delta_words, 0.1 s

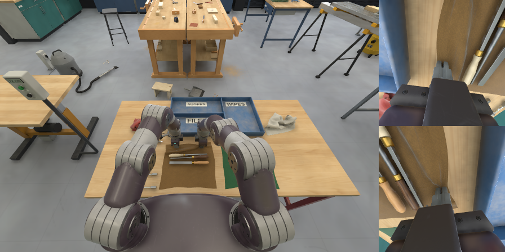R 80 855 498, 0 100 1, -1 -1 100, 4. L -84 855 499, 0 100 0, 1 0 -100, 4. Base. Head 0 52. Camera 1668, 0 79 61, 100 0 0

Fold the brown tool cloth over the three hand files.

R down 2 tipaway 0 close 3 L down 1 tipaway 0 close 3 B500500500
